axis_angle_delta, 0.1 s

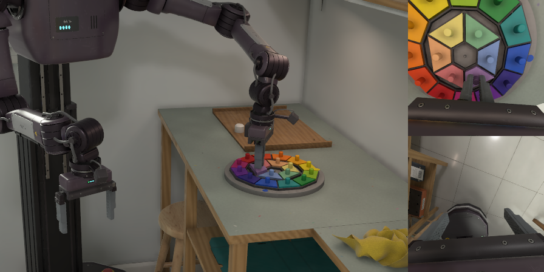R 480 -168 811, 0 0 -100, 0 -100 0, 110. L 468 383 827, -1 0 -100, 54 -84 0, 11. Base. Camera 1632 -748 1465, -74 59 -33, 61 79 3

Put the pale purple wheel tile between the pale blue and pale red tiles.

right position: 0.0 0.0 0.0; rotation: 0.62 -0.78 0.01 0.1
left position: 0.0 0.0 -0.5; gripper: 0.0
